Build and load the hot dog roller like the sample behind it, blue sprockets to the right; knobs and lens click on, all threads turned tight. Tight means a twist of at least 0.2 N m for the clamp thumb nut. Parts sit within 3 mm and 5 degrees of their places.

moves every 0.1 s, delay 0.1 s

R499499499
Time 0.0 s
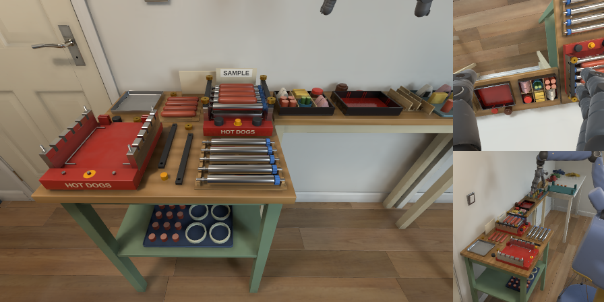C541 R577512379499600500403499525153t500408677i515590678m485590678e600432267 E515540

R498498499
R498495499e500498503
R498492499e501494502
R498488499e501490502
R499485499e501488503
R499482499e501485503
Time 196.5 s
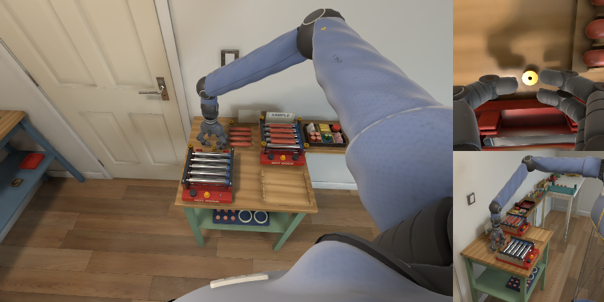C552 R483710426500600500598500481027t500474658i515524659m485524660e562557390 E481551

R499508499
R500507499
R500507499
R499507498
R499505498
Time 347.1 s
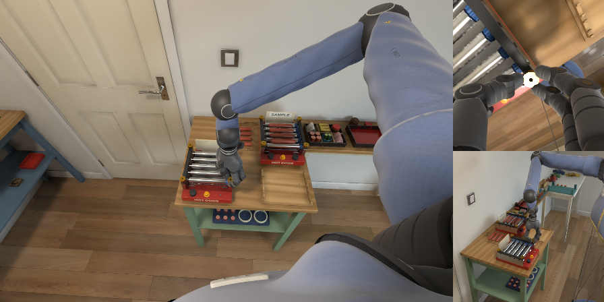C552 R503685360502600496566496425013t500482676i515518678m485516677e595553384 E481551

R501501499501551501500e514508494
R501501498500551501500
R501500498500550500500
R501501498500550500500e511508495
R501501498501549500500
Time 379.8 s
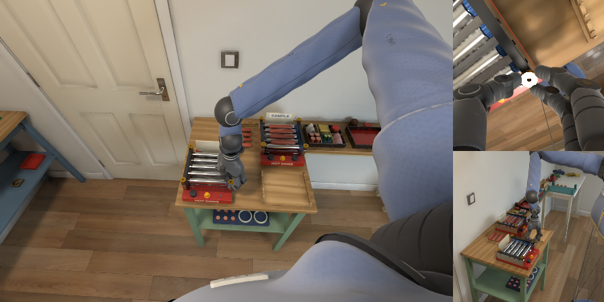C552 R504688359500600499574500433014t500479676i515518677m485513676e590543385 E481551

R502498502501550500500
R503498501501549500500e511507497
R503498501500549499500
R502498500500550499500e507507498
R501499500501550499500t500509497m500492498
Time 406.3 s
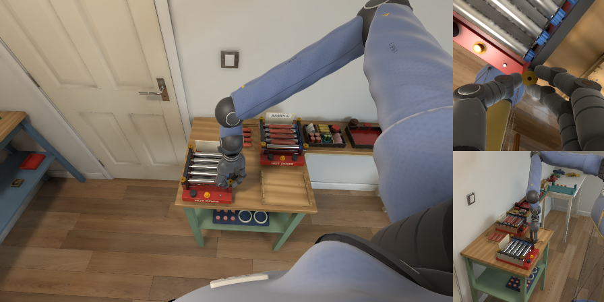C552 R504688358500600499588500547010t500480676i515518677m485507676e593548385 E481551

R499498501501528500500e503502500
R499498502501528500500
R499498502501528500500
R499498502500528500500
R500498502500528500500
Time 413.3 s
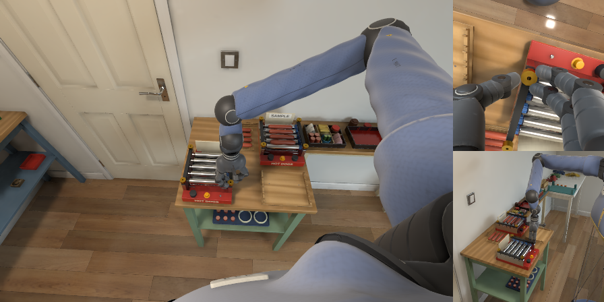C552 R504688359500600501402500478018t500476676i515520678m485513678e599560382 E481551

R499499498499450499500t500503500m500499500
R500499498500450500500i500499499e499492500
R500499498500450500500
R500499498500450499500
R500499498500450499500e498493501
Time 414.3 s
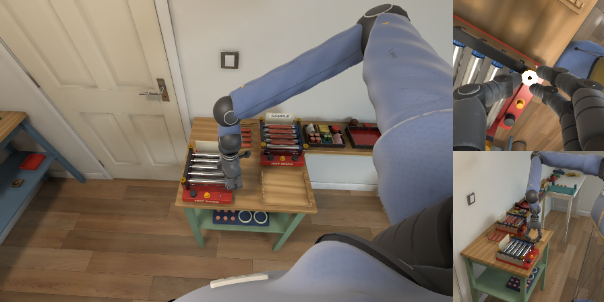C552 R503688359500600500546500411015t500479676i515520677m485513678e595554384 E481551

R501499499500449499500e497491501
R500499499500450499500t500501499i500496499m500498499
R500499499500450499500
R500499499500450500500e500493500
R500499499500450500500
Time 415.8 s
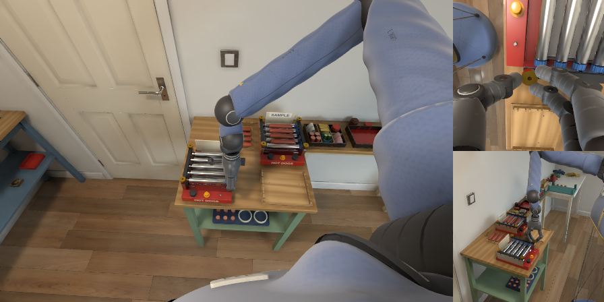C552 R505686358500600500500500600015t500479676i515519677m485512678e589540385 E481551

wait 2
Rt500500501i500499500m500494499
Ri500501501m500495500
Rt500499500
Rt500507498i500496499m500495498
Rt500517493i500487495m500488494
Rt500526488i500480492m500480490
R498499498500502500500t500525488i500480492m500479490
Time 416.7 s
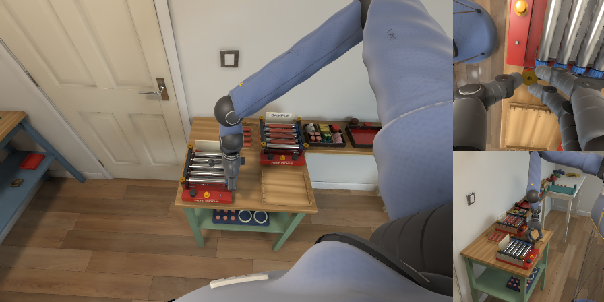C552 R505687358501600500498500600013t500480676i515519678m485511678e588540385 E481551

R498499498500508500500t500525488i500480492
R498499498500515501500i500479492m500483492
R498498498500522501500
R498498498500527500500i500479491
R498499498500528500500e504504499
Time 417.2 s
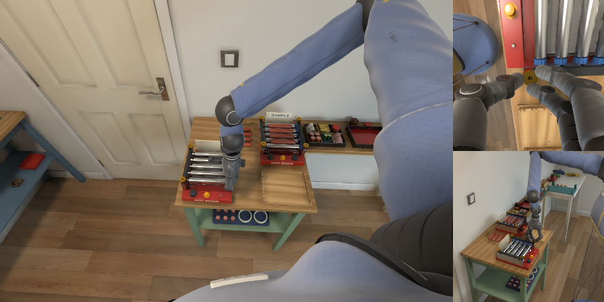C552 R505687358500600500522500598009t500482676i515519678m485507677e590541385 E481551

R497499498501529500500
R497498499501529500500
R498498499500529500500
R498499499500529501500
R498499499500529501500e507504498
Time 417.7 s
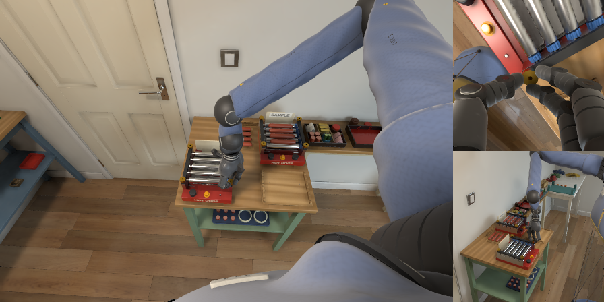C552 R504686358500600500567500574009t500482676i515519678m485507677e590543385 E481551

R498498500500528500500
R498498500500528500500
R498498500501529500500i500478491m500485493
R498498500501529500500
R498498500500529500500
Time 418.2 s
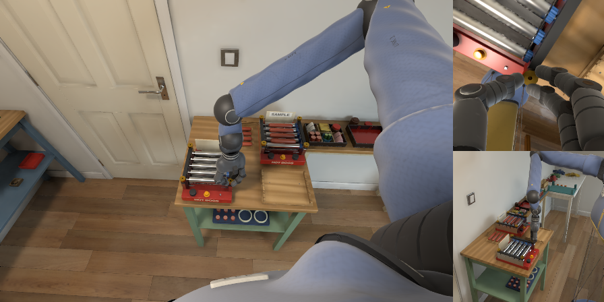C552 R504686358500600500595500532009t500482676i515519678m485507677e592544385 E481551

R498498500500529500500e504503499
R499498500501529500500
R499498500501528500500
R499498500501528500500
R499498501501529501500
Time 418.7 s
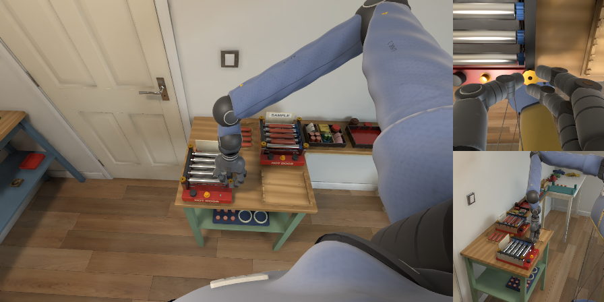C552 R504687358501600500599500487009t500482676i515519678m485507677e592548385 E481551

R499498501500529501500e507503498
R499498501500529500500
R499498500501528500500
R500498500501528500500m500486493
R500498500500529500500
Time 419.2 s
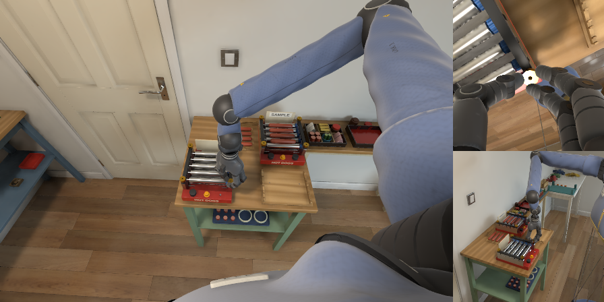C552 R503686358500600500577500436009t500482676i515519678m485507677e593549384 E481551

R500498500500529500500e506503499
R500498500501528500500
R500498500501528500500
R500498500501528500500
R501498500500528500500e507503498
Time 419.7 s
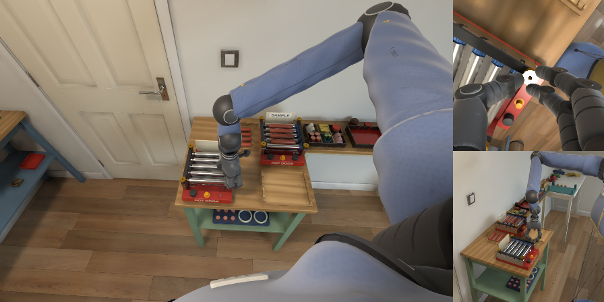C552 R503687359500600500535500406009t500482676i515519678m485507677e595552384 E481551

R501498500500528500500
R501498499501528500500
R501498499501528500500i500477490m500487494
R501498499500528500500e507504498
R501498499500527500500
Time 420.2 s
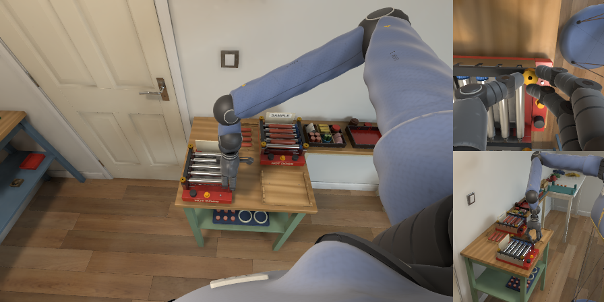C552 R503687359500600500484500401009t500482676i515519678m485507677e597555383 E481551

R501498499501527500500
R501498498501527500500e504503498
R501498498500528500500
R501498498500528500500
R501498498500528500500e505503498
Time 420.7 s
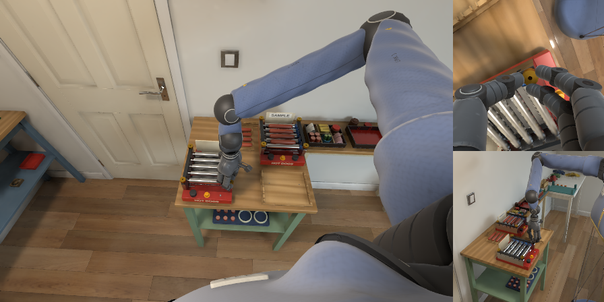C552 R504687360500600500438500422009t500482676i515519678m485507677e598557383 E481551

R501498498500527500500
R500498498500527500500
R500498497501528500500
R500498497501528500500e504502499
R500498497500527500500
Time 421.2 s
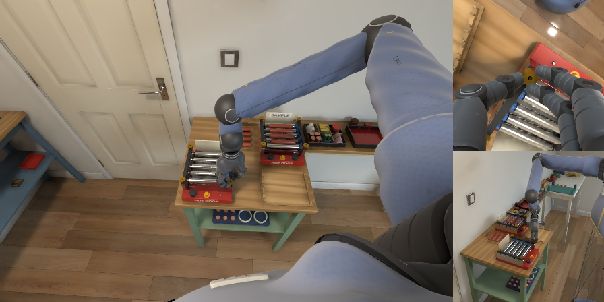C552 R504687360500600501407500462009t500482676i515519678m485507677e599558382 E481551

R500498497500524500500
R499498497500514500500
hold
Rm500488495
hold
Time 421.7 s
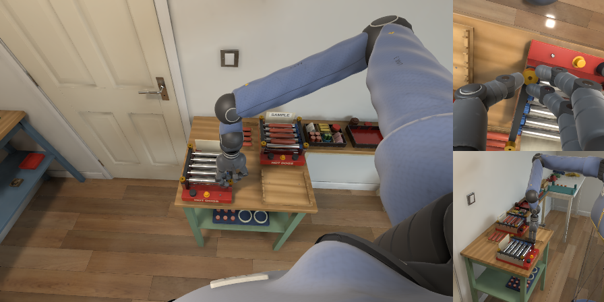C552 R504686359500600501401500490009t500482676i515519678m485507677e600559382 E481551

R499498497500503500500
R499498497500513500500
R499498497500522500500
R499498497500526500500e503503498
R499498497500528500500
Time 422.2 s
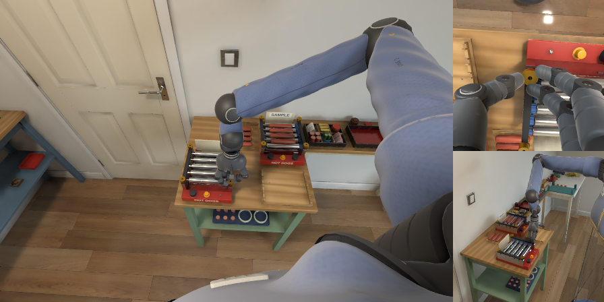C552 R505686359500600500401500512009t500482676i515519678m485507677e600560381 E481551

R499498497500528500500
R499498497500528500500e504504498
R499498497501527500500
R498498497501527501500
R498498497500527501500e506501498
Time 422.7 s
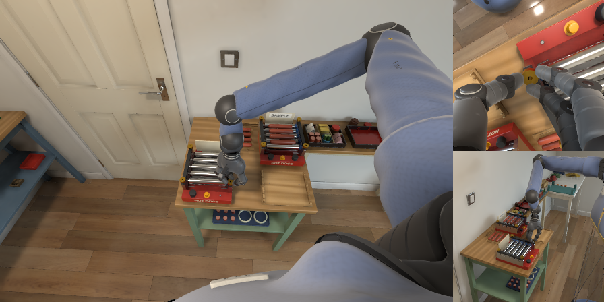C552 R505687359501600501417500555009t500482676i515519678m485507677e601562381 E481551

R498498497500528500500
R497498497500528500500i500476489
R497498497500524500500
R498498498500514500500
hold
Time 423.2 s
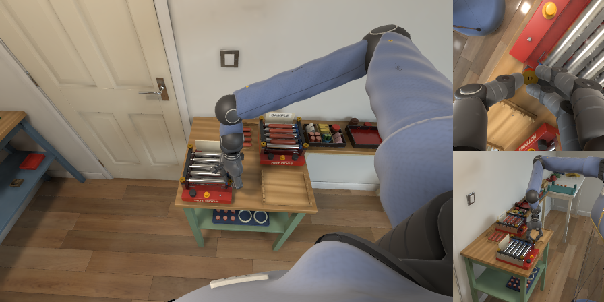C552 R505687358501600500455500589009t500482676i515519677m485507677e601564381 E481551

hold
R497498498500503501500t500522490i500478491m500490496
R497498498500504501500t500510496i500490496m500495498
R497498498500486500500t500499500i500501500m500501500
R497498499500464500500t500498500i500502500m500502500e499496500
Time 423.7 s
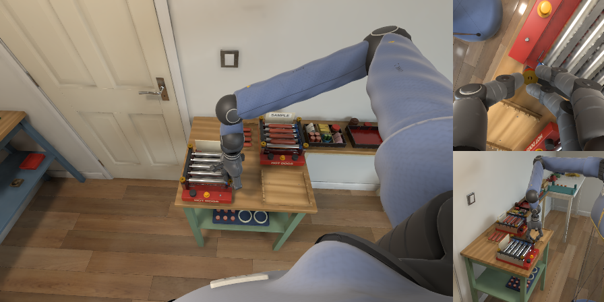C552 R505687359500600500460500592009t500482676i515519678m485507678e602564381 E481551

R497498499500454500500t500497500i500502500m500503500
R497498498500451500500i500502500m500503500e500494500
R497498498500450500500
R498498498500450500500i500501500m500502500e498493500
R499499498499450499500i500498500
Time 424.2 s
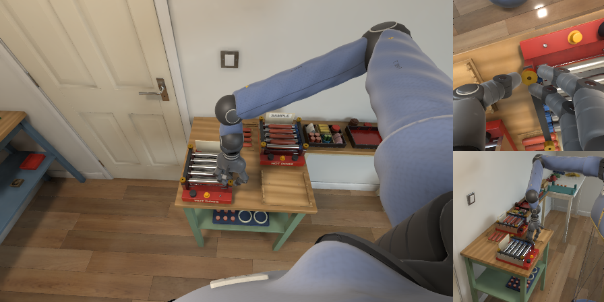C552 R504687359500600501408500539017t500478676i515522678m485511678e601562381 E481551

R498499498499451499500i500497500
R498499498499451500500t500500499e500494500
R499499498500450500500m500501500
R499499498500450500500
R499499497500451499500t500501500e500496501
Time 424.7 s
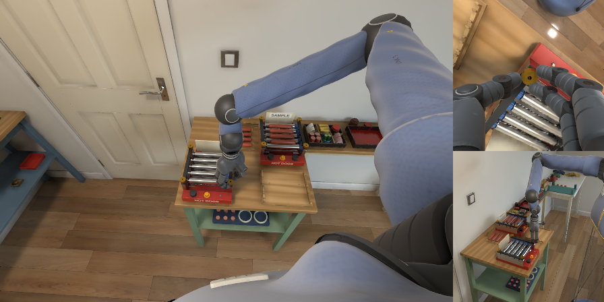C552 R504687359500600501412500453016t500478675i515521678m485511677e599558382 E481551

R499499498500451499500t500502500
R499499498499450499500i500499499e497493501
R499499498499450499500t500502500
R500499498500449500500i500498499
R500499497500449500500
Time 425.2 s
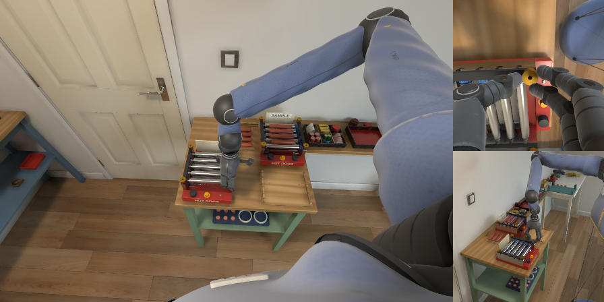C552 R503687359500600500490500400015t500479675i515521678m485512677e597555383 E481551

R500499498500448499500e497491502
R500499498500448499500t500502500
R500499498500448499500
R501499498500449499500i500497499m500499500e498493501
R501499499500449500500
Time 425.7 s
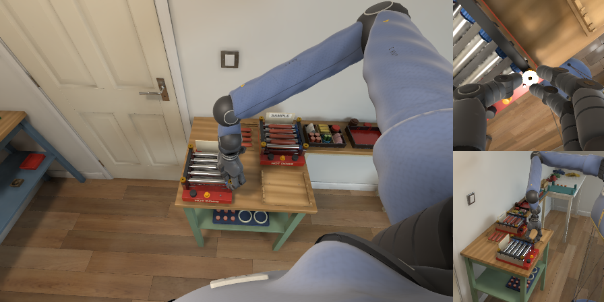C552 R503687359500600501574500432014t500480676i515521678m485512677e595552384 E481551

R501499499499450500500e500492500
R501499499500450499500i500497499m500499500
R500499499500450499500i500497499
R500499499500451499500e500494500
R500499500500451500500e499490500
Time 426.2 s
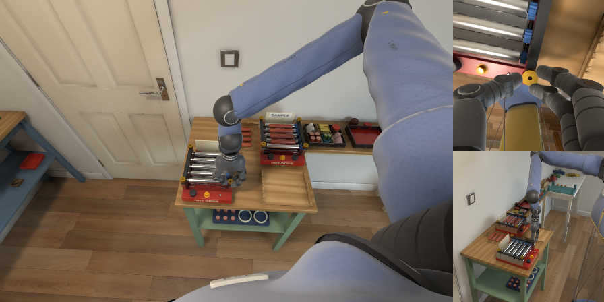C552 R504687358500600500600500507014t500480676i515520677m485512678e592548385 E481551

R500499500500450500500
R500499500500450500500i500496500
R499499500500450499500e500495500
R499499500500450499500e496492501
R499499500500450500500m500499500
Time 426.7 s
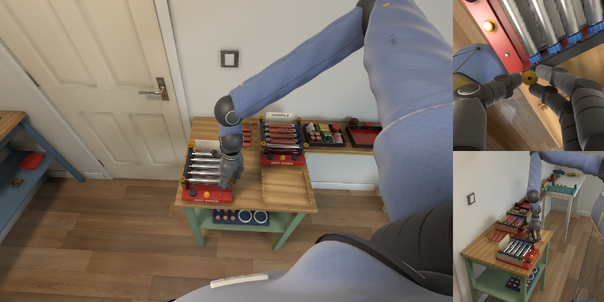C552 R504686358500600501551499586014t500479676i515520678m485512677e590543385 E481551

R499499499499451500500t500503499e498491500
R499500499500464500500i500497498
R498499499500483500500m500499499
R498499498
hold
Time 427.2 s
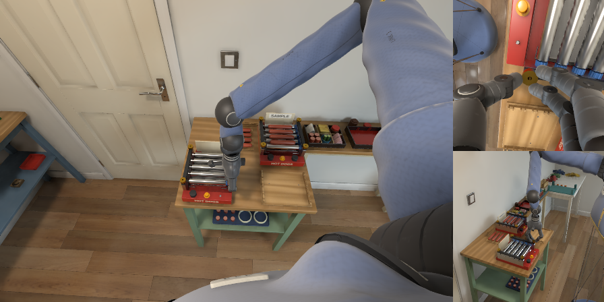C552 R505688358500600501495499600014t500480676i515520678m485511678e589541385 E481551

Rt500501500i500499499m500499500
Rt500499501i500500501m500497501
Ri500501501
Rt500499500m500496500
Rt500502499i500498499m500499499
Rt500512496i500490497m500491496
Rt500522491i500483494m500484493
Rt500526488i500480492m500480490
hold
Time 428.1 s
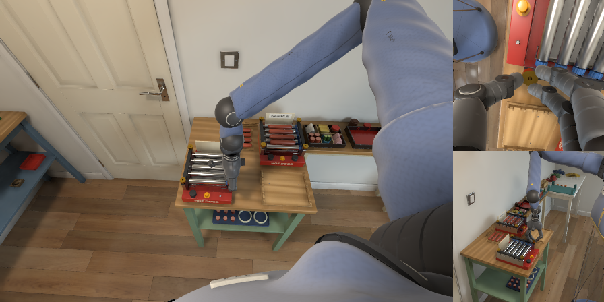C552 R505688358500600500495500600011t500481676i515519678m485510677e588541385 E481551

R498499498500504500500i500479492m500481491
R498499499500511500500m500483492
R498499498500518500500
R498499498500524500500
R497499498500526500500
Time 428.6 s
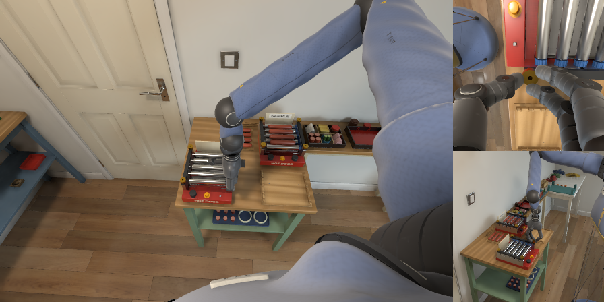C552 R505688358500600500515500599009t500482675i515519678m485507676e589542385 E481551

R497499499501528501500e504503499
R497498499501528501500
R497498499500528500500
R497499499500527500500
R497499500501527500500
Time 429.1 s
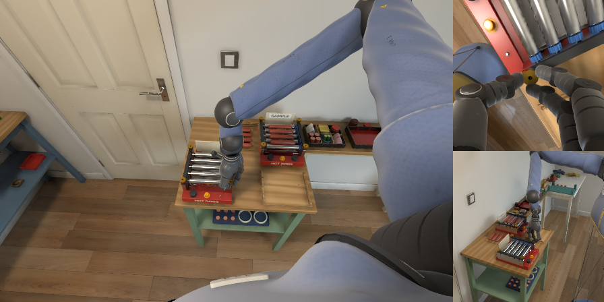C552 R504688358500600500561500579009t500482675i515519678m485507676e590544385 E481551

R498498500501528500500i500479491m500485493
R498498500500528500500
R498499500500528501500e505503500
R498499500501528501500
R498498500501527500500
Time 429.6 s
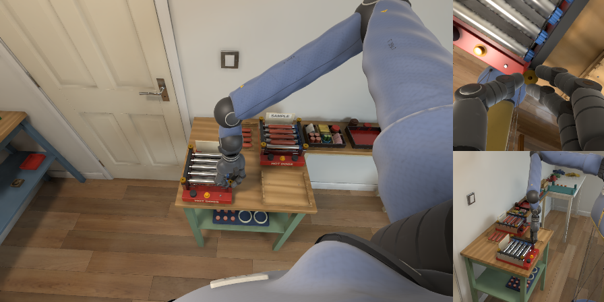C552 R504688358500600500590500543009t500482675i515519678m485506676e592547385 E481551

R498498501500527500500
R498499501500528500500
R499498501501528500500
R499498501501528500500
R499499501501528500500t500524488m500486494
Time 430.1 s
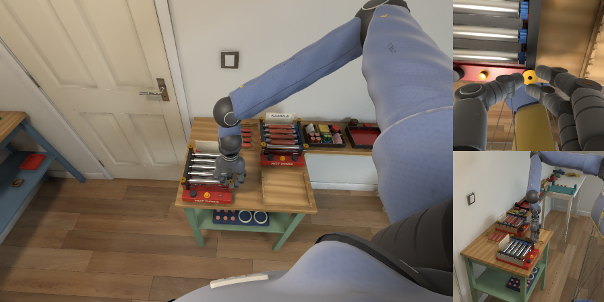C552 R503688358500600500599500488009t500482676i515519678m485506676e593549385 E481551

R499498501501527500500
R499498501500527500500e504501499
R500499501500528500500
R500498501501528500500
R500498501501528500500
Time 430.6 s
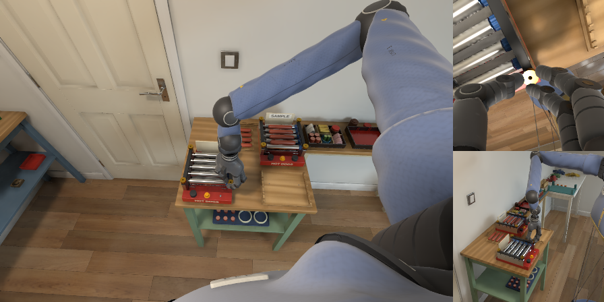C552 R503688358500600500581500441009t500482675i515519678m485506677e594551384 E481551

R500499500501528500500e506504499
R500498500501528500500
R500498500501528500500
R501499500500528500500e505503498
R501499500500528500500
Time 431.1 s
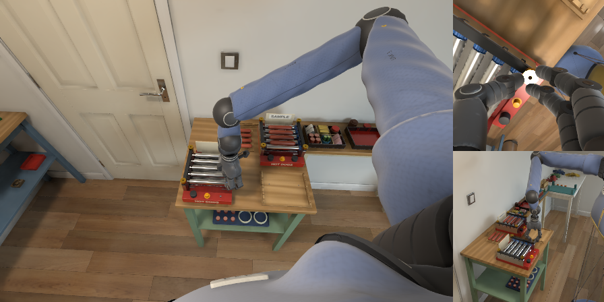C552 R503689359500600500541500409008t500482675i515519678m485506677e595555384 E481551

R501498500500527500500
R501498500501527500500
R501498499501528500500i500478491m500487494
R501499499500528500500e505503498
R501499499500528500500
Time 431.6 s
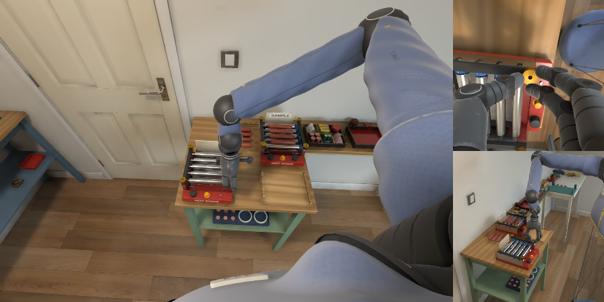C552 R503687359500600501491501400008t500482675i515519678m485506677e597555383 E481551

R501498499500528500500
R502498498500528500500
R501499498500527500500
R501499498500527500500e502502498
R501498498500528500500
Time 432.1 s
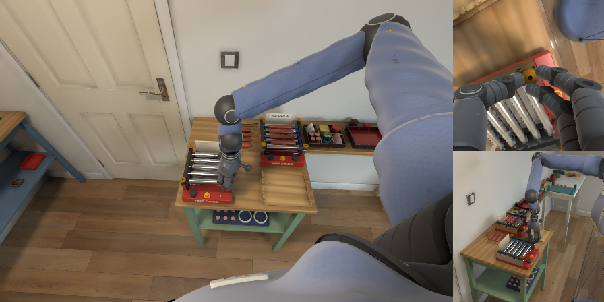C552 R504688360500600500443500418008t500482675i515519678m485506677e598558382 E481551

R501498497500528500500
R501499497500528500500
R501499497500527500500
R500498497500527500500
R500498497500528500500e502503498
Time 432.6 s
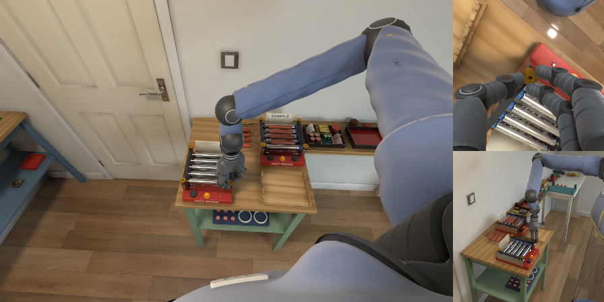C552 R504688360500600500410500456008t500482675i515519678m485506677e600560382 E481551

R500499497500528500500
R500498497500520500500
R499498497
hold
hold
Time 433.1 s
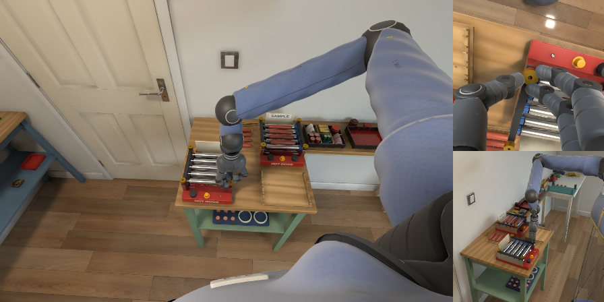C552 R504688360500600500401500489008t500482675i515519678m485506677e600561381 E481551

R499498497500511500500t500524489i500477490
R499498496500522500500e503501499
R499498496500527500500
R499498496500528500500
R499498496500528500500
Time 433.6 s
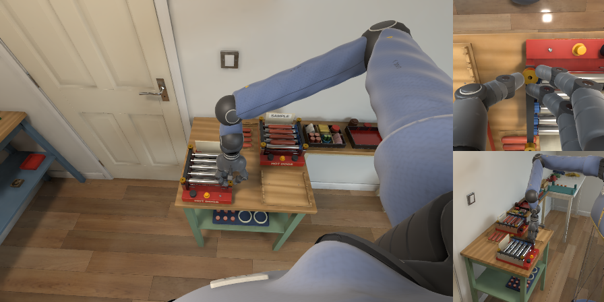C552 R505688359500600500402500519008t500482675i515519678m485506677e600561381 E481551

R499498496500528500500
R498498496501528500500e504503499
R498498497501528501500e504501498
R498498497500527501500
R498498497500527501500
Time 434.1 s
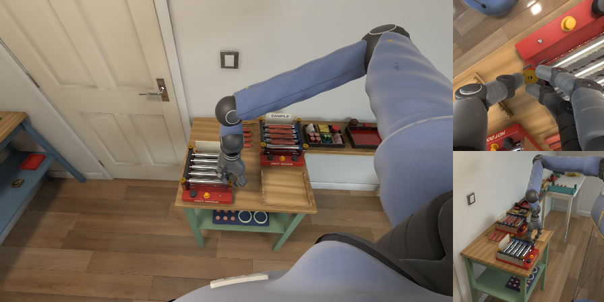C552 R505688359500600501425500566008t500482675i515519678m485506677e601563381 E481551

R497498497500528500500
R497498497500526500500
R497498498500516500500
R497498498
hold
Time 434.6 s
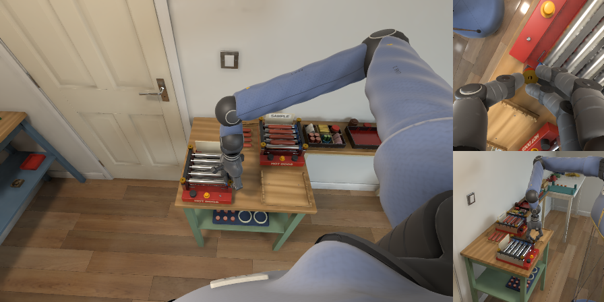C552 R505688359501600500456500590008t500482675i515519678m485506677e602566380 E481551

hold
R496498498501504501500t500512495i500488495m500494497
Rt500501500i500499500m500499500
R496498498500486500500t500499500i500501500m500501500e500495501
R496498499499465500500t500498500i500503500m500503500e499493501
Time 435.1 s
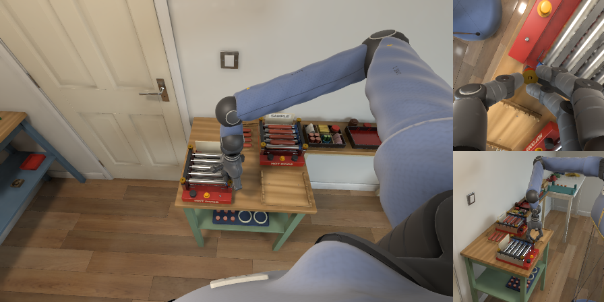C552 R505688359500600501458500591011t500481676i515521678m485507677e602566380 E481551

R497499499499454500500t500497500i500503500e501494500
R497499498500451500500m500503500
R497498498500450500500t500499499i500501500m500503500
R497498498500450500500i500497500e499495500
R498498498500451500500m500502500
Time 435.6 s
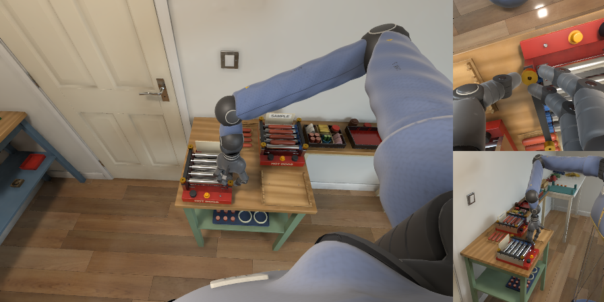C552 R505688359500600500405500530017t500477676i515523678m485510677e601563381 E481551

R499499498500451500500
R499499498499450499500t500501500e500494501
R499499498499451499500
R499499498500451499500e498494501
R499499498500450500500
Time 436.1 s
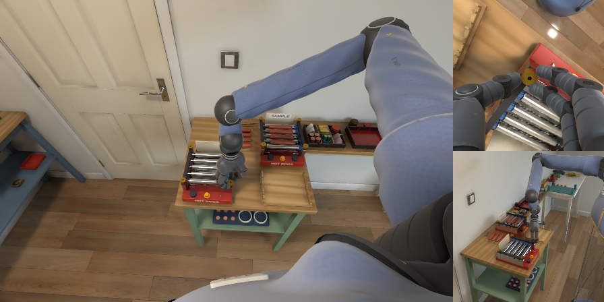C552 R504688359500600500412500453016t500478675i515521678m485512677e599560382 E481551

R499499498499449500500m500499500e499493500
R499499498499449499500
R499499498500449499500
R500499498500449499500t500501500i500499499e499495501
R500499498500449500500t500502500m500499500e500492500
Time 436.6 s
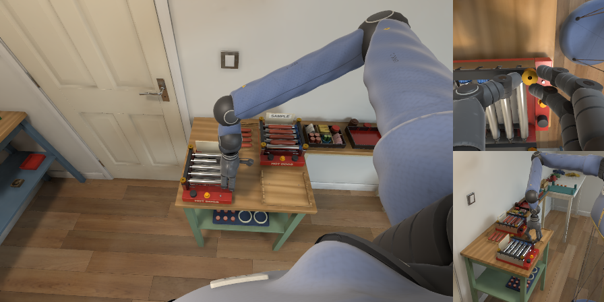C552 R503688359500600500491500400016t500478675i515521678m485511677e597557383 E481551

R500499498500448500500t500502500
R500499498500449499500e498493502
R501500498500448499500i500498499
R501499499500448499500t500501500m500498500e499493501
R500499499500448499500
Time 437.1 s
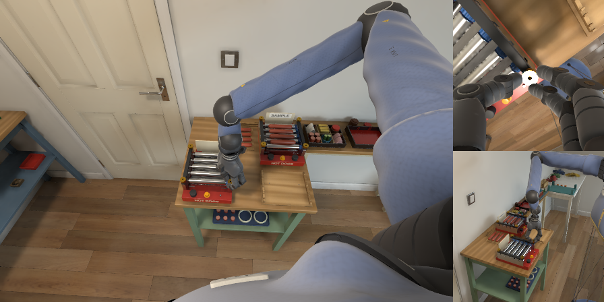C552 R503687359500600500574500433014t500479676i515521677m485511677e595552384 E481551

R500500499500449499500t500502500i500498500
R500500499500448500500m500498499
R500499500500448500500e500491500
R500499500500449500500t500502499
R500499500500449499500e496490501
